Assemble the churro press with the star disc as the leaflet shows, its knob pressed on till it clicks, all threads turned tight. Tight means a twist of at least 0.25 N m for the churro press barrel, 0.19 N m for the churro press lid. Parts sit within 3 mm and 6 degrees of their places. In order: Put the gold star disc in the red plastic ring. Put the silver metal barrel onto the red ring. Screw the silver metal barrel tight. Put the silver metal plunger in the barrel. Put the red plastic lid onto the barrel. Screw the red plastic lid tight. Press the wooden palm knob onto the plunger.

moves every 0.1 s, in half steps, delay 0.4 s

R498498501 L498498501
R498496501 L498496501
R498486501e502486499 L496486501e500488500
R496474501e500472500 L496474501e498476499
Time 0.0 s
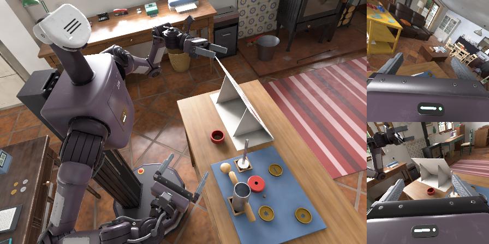C551 R487650333550507587585517450110e382673286 L524621430584507446453459422110e437676500

R496464501e500462500 L496462501e498464499
R496454501e503458497 L496454501e504456501
R499444502e507458496 L498444501e512448505
R499450502e505458497 L499450502e507452502
R498454501e501458498 L499456502e502456501
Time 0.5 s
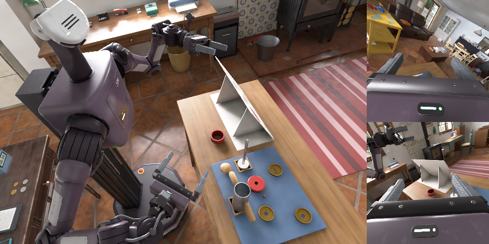C551 R487646333550507587585517450110e382670286 L524617430584507446453458422110e437673500

R498460501e499460498 L496460501e500462500
R496460501e502460499 L496460501e500462500
R496462501e500460500 L498462501e498464499
R498460501e502460499 L499460502e499462498
R498460501e502460499 L497460503e499462498
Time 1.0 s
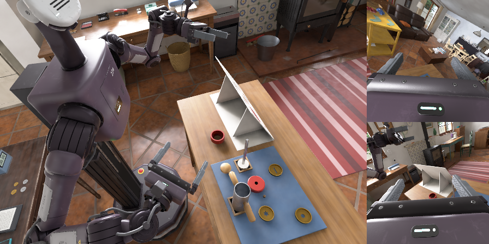C551 R487633333550507587585517450110e383659286 L524603430584507446453458422110e439660501

R498458501e501458498 L496456501e502458499
R498458501e501458498 L498458501e500460500
R496458501e501458498 L498458501e500460500
R496458501e502460499 L496458501e500460500
R498458501e502460499 L496458501e499460498
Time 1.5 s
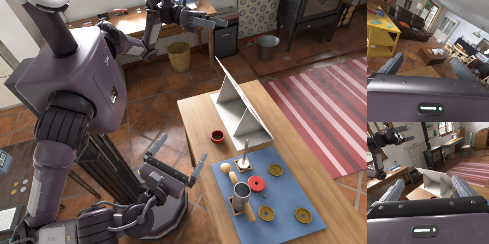C551 R487622333550507587585517450110e383648286 L524592430584507446453458422110e438649501

R498464501e500458500 L496464501e495466495
R498476501e496462501 L498474501e490476492
R496488501e498478501
L496496501
hold
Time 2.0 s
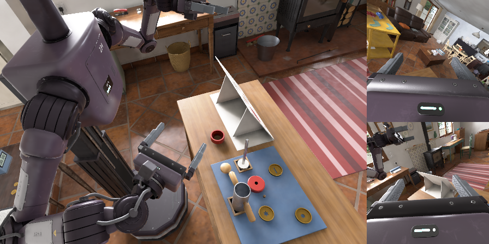C551 R487611333550507587585517450110e383636286 L524581430584507446453459422110e438638501

hold
hold
hold
B501497506
B502490521
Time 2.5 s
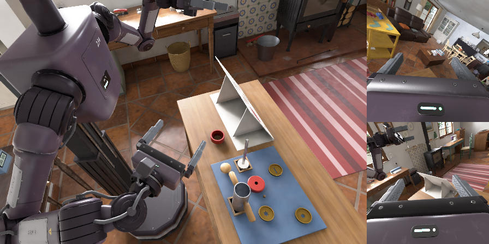C551 R487609333550507587585517450110e382631286 L524579430584507446453458422110e437635500

B504483538
B507476552
R501500494 B508472560
B508471562
B508474558
B506478548
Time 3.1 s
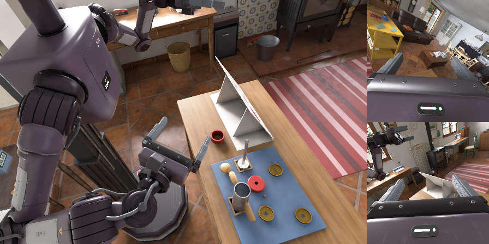C551 R491608336544507589588517455110e389631282 L522579435587507451458458419110e431634498

B504485533
B502493515
hold
hold
hold
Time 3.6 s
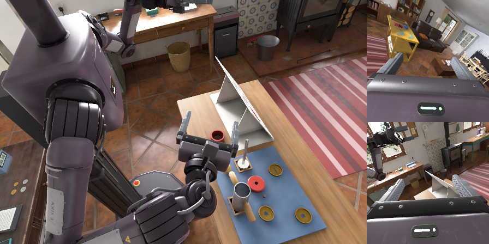C551 R508609342524507597595518476110e419631269 L516579446595507471477459412110e412634489

hold
hold
R508510494496502500460 L506510500504500504486
R518524493490504500460 L514522505508500510500
R529536489484508501460 L524534509513500517500
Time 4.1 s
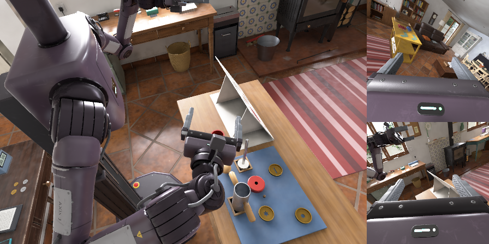C551 R509608345521507597596517478110e423631268 L514579448596507474479458412110e410634488

R539546484480510503500 L532546511517500523500
R545558482476512503460 L537554514519500527500
R547564478472514503460 L539560514521500529500e537446526
R547568476468516505460 L539566514523502531500e535436530
R547572474468516507460 L537568516523504533500e539432526
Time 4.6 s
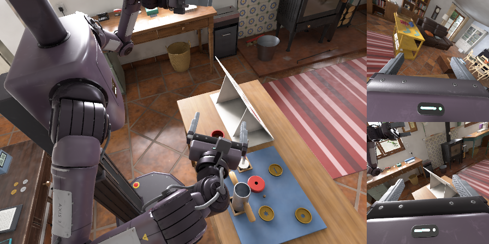C551 R513613343524514596595516474104e424629266 L517584449595516474482462409099e412631491

R547574474466516508466 L535570518520504535500e547436514
R545574472465518510500 L535572518518504535500e552442504
R543576470463520512500 L533574516518506535500e556448497
R539578472463520516500 L529574513518506535500e558450491
R535578472463518518500 L527574515518506537500e563450483
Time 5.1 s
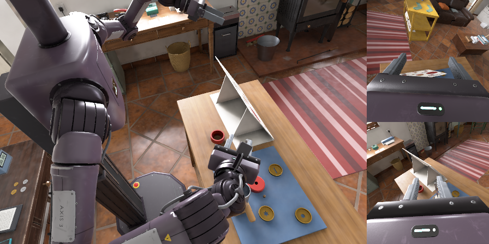C551 R527632337535539585590511458032e431621260 L529601452586547479489477403096e422615499

R531574471463518518500 L523572515516508535500e561454477
R523562475469516517500 L518558511513508529500e549462478
R515546481477512513500 L510544510509506522500e541468480
R511538480481512513500 L508536508507504518500e533474481
R509540476479514515500e595346534 L508538508507504518500e537476476
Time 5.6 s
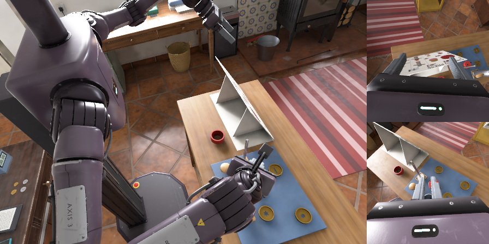C551 R539654329539570560580505441013e445608255 L539622457563576487489492401096e437600497

R509544476477512517500 L510542510507506520500e541474470
R509546486481510517500 L512542511507506520500e546476464
R508534490485508513500 L510532508505504516500e535478470
R502520494490506510500 L502518504504502510500
R498504498 L496504502
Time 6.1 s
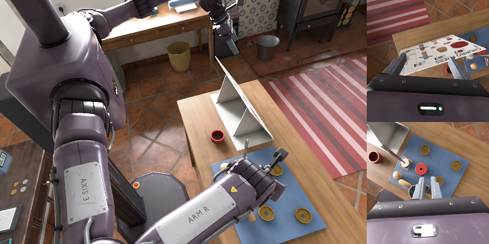C551 R546669322534587536571501429013e465578257 L544636459544589491485498401096e448592492

L492498500
hold
R496498500
hold
hold
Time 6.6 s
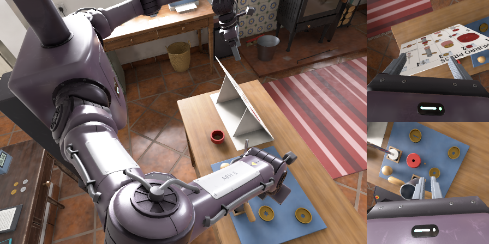C551 R548678320525594523566500425013e480567268 L547643461531595494481500402096e455587486

R498496498
R496494494
R499494488498502498500e504492504
R501492480498506498500e502490504
R503488474498506498500e496492500
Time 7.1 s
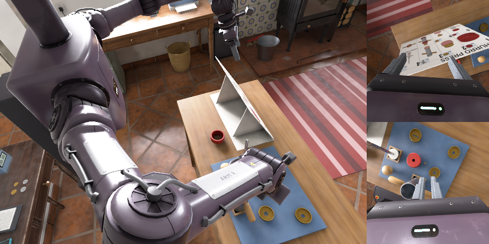C551 R548678320525594523566500425013e480567268 L546644461532595494481500402096e455587486

R504488466496506498500e492494496
R504486460496508496500e488492493
R502486456496510496500
R500486452496512498500
R500486450496512498500e482498489
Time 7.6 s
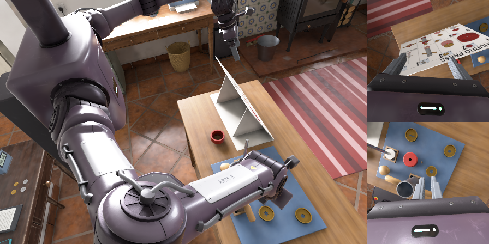C551 R549676315527594521564499423013e478566267 L546644461532595494482500402096e455587486

R498486450496512498500e484496491
R494488450496512498500e480498489
R490492451498514498500e479506487
R488494455500514500500e479512487
R486498459500512500500e481516487
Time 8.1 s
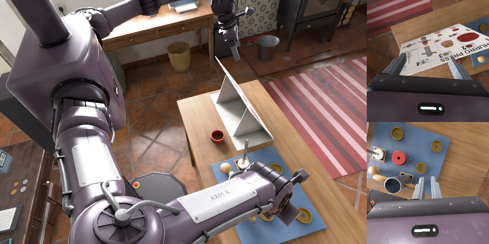C551 R550673303531594515556495417013e472567262 L546643461532595494481500402096e455587486

R484502465500510500500e481520487
R481506475502510502500e483528487
R481510485504510502500e485538487
R482512493504508502500e485542487
R484514501504506504500e488544489
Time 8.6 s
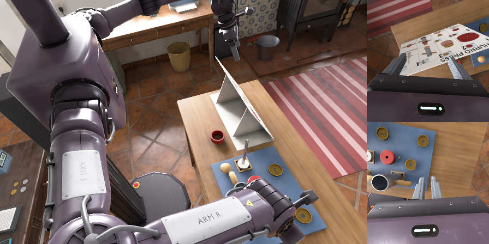C551 R549672290534594510545494411013e465569258 L546643461532595494481500402096e455587486

R485516511506504504500e496546494
R489516520506500504500e500544496
R491516528506498504500e506546498
R492516534504498504500
R496512538504496504500
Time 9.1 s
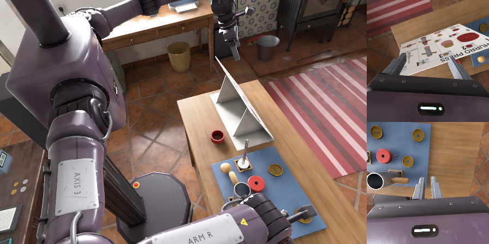C551 R546675286532594511538498408013e460576255 L546643461532595494481500402096e455587486

R496510540504494504500e518542507
R500506542502492502500e522532509
R504502544502490500500e528526511
R502502544500490502500e529522513
R506496542500490502500e529522515
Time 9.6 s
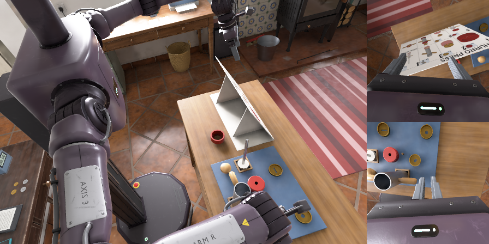C551 R544680293528595516539504408013e461586255 L546643461532595494481500402096e455587486

R506494538498488500500e529516515
R504494534498488500500e529510515
R507490532498490500500e527508515
R507488528496492500500e527504515
R507490524496492500500e527500515
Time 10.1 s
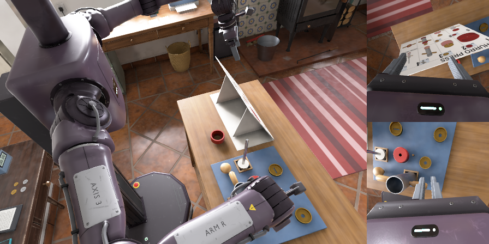C551 R546682305524595520547506412013e466591258 L546643461532595494481500402096e455587486

R507488520496492498500
R505488518496492498500
R503490514496494500500
R504492510496496500500e518498511
R502492508498496500500e518494511
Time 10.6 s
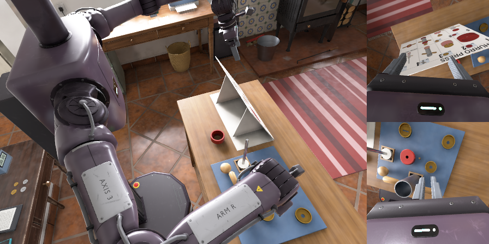C551 R548680313522596519556504417013e473592261 L546643461532595494481500402096e455587486

R500494506498496500500
R498496504
hold
hold
hold
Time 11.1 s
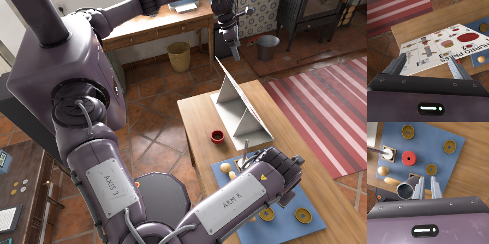C551 R550678316522596517560501420013e476591263 L546643461532595494481500402096e455587486

hold
R496498502
R494496504
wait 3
R498508498498504502500 L482498495500500498500e496496506
R500518498496506504500 L465498486500500496500e477502521
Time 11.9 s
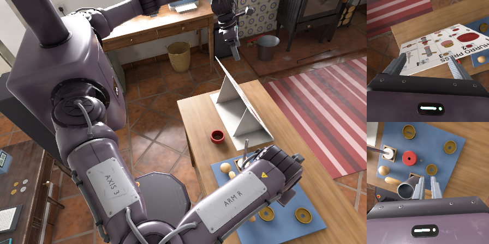C551 R550677317521596517561500421013e476591263 L546643461532595494481500402096e455587486

R500522498496506506500 L451502474499502486500e454518538
R500522498494508508500 L444508457495506476500
R500530498492510510500 L443514441492508466500
R502540494491512512500 L443524429488508457500
R504544494491514512500 L445536427488510455500
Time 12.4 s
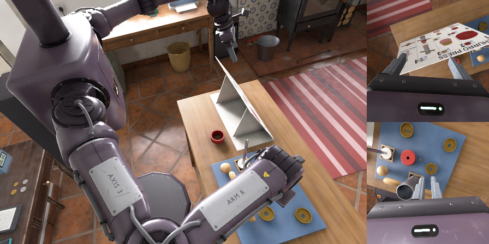C551 R550680316520597514559500419013e478592264 L542643459535594494481501402096e452587489

R504544494491512512500 L447548433488510457500
R504540496494510510500 L451562444488508461500
R500534498496508508500 L454570454489506467500
R500532498496506508500 L456578462491506472500
R500530496496504506500 L459582468493504474500
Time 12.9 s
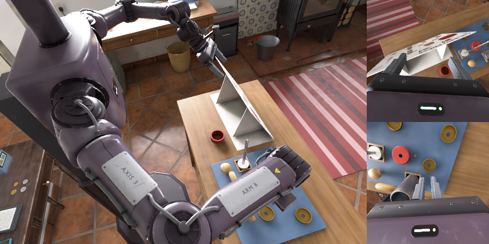C551 R551691315510599506549500413013e485596271 L527650441564575483474501403096e428598502

R500528498498504504500 L461586472493504478500
R498526498498504502500 L461588476495504480500
R498526500 L461592478495504480500
R498526500500502502500 L463590478495504480500e505558468
R498526500 L465588476495502482500
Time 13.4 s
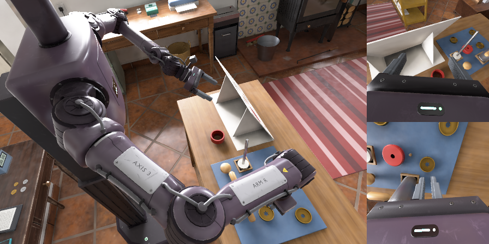C551 R552700314503600501544500410013e491601279 L515671429581553474470499405096e410610503

R498526500 L465588478495502482500
R498526500 L463588478493504482500
R498524500498502500500 L467584478495504484500
R496524500 L481570481497502488500
R498524502 L495556484496500492500
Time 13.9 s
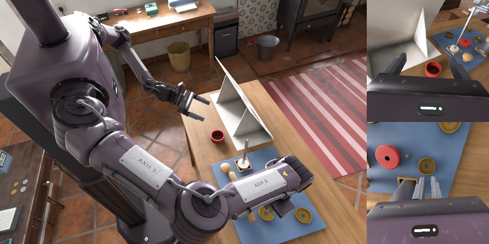C551 R553708314501600501542500409013e493605283 L506696423588537469466500406096e408625496

R498522502 L513542485
R498518502 L525530487498500498500
R498516500 L527524489
R498514500 L520518491
R498508500500500500500 L510508496
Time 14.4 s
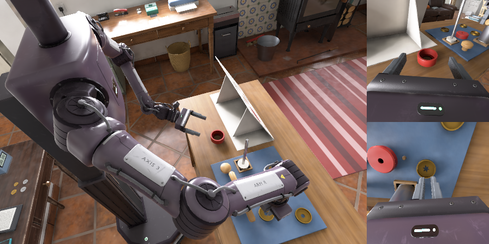C551 R553716314501600500541500409013e494608286 L501716417590525465464500407096e409641482

R496500502 L502500500
hold
hold
hold
hold
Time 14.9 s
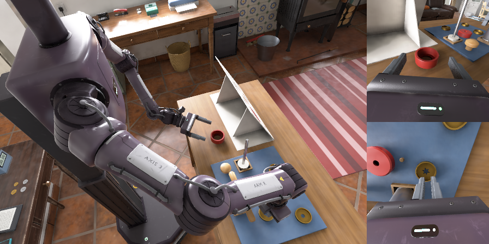C551 R553720314500600500541500409013e495611288 L507721415591524465464500407096e413646475

hold
L496498502
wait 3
R500510504 L508506498
R504522506 L522514493
R504526508 L533518489
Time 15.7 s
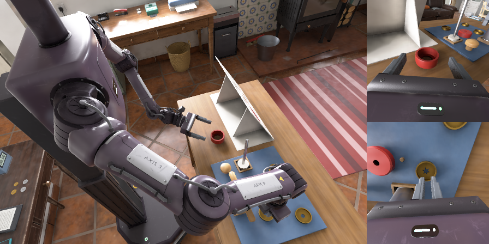C551 R553720314501600500541500409013e494611288 L507721415591524465464500407096e412645475

R502526506 L535520488
R500524504 L531518487
R498520502500500500522 L529512489500500500460
R498516502 L524504491500500500460
R496514502 L518500493500500500460
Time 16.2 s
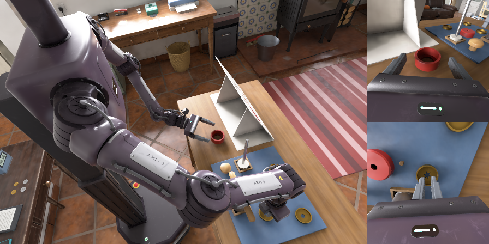C551 R554725315500600500541500409013e496613292 L512724413591524465464500407096e415648471

R496508502 L508500496500500500460
L500500502500500500460
L498500502500500500490
L498500502500500500490
L498500502500500500490
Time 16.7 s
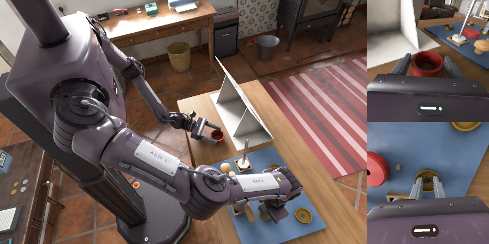C551 R554731315500600500541500409028e496616297 L519727410591524465464500407070e420650464

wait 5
R498486500
R498474500
R498460502
R496454504
R498460502
R496474502
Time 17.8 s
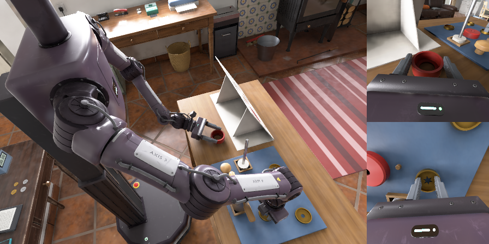C551 R554730315500600500541500409029e496616297 L519727410591524465464500407070e420650464

R498486502
hold
hold
hold
R496480504 L492484502
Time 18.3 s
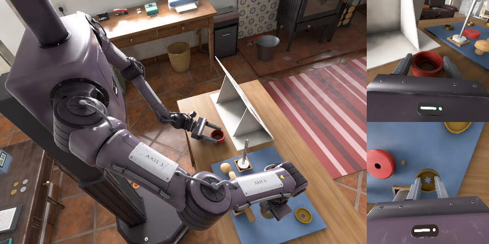C551 R554721315500600500541500409029e495611291 L519727410591524465464500407070e421650464

R494460506 L486470505500506500500
R494440508 L474470509500524500500
R492428510 L459482512500540500500
R491422512 L461504512500532500500
R491422514 L474524509500518500500
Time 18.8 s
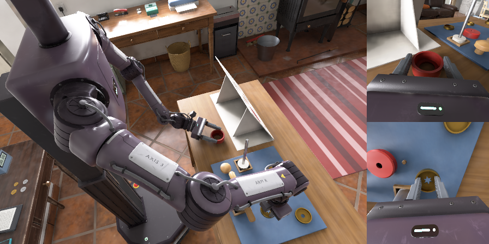C551 R554719315500600500541500409029e495610290 L519726411590524465464500407070e420650465

R487424517500498500500 L486526503
R483428523500496500500 L494516502
R474436533500494500500 L498506500
R464446546500490500500e508470500
R453460564500486500500e514462507 L498502502500500500500
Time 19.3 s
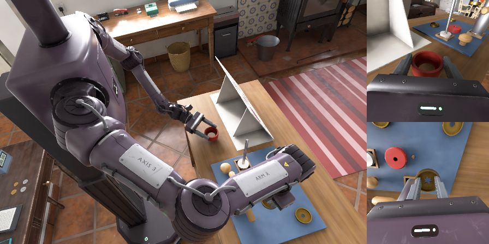C551 R553700318501600500541500409029e494602283 L511724413580525445443500418070e420644475

R442472577500482502500e519464517
R434490583500480502500e523478527
R434504583500478500500
R438514585500478500500e526504541
R442518587500478500500e533504558
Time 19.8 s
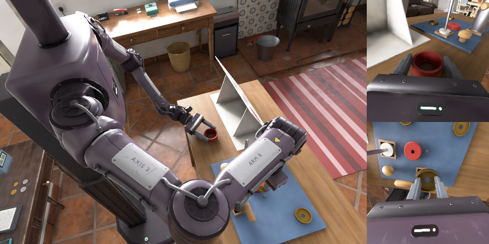C551 R545684329501600500548500412029e494594280 L511727413580524444443500418070e420645473

R446520590500478500500e533508564
R452526592500480500500e531516569
R456530592500480500500
R462534590500482500500
R468538591500482500500
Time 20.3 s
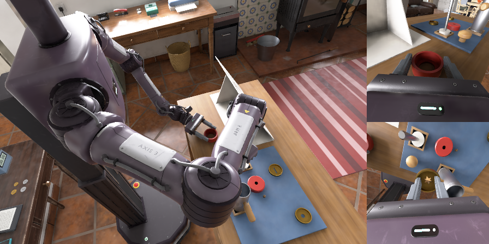C551 R528686353501600500565499424029e500592289 L511727413580524444443500418070e420645473

R472540593502482500500
R476542593502482500500
R480544593500484500500
R482544593500484500500
R482544589500484500500
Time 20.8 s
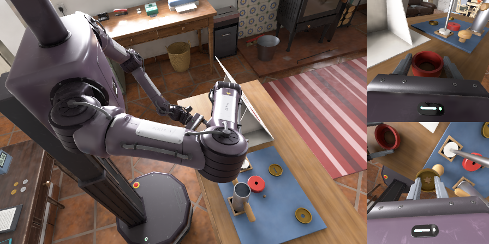C551 R517695378501600499578499438030e507598311 L511727413580524444443500418070e420645473

R484544579502486498500
R485542565502488498500
R490542542502492500500
R495540522
R498536506
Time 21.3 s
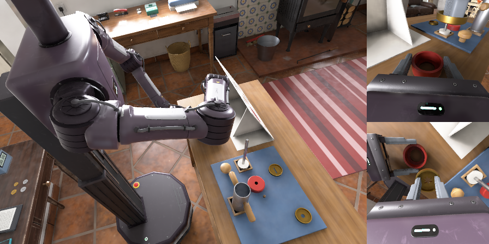C551 R512708404500600499587500451030e505607338 L511727413580524444443500418070e420645473

R500528498
R500516496500500498500
hold
R498498498
hold
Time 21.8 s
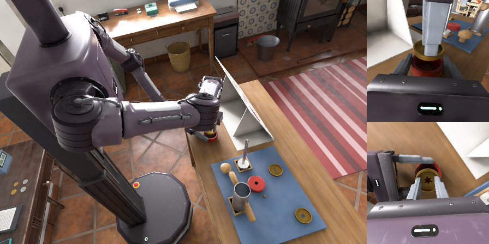C551 R510720415500600500590500457030e499613352 L511727413580524444443500418070e420645473

hold
hold
R500498496
R500498494
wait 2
R498504498
